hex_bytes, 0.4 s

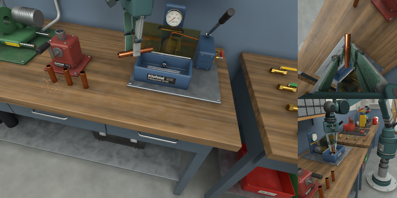R -26 361 606, -1 100 0, -45 -1 90, 25. Camera 528, 5 72 69, 100 -7 0

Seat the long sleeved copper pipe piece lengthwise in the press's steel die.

5DA7958178027F6BC4FFF
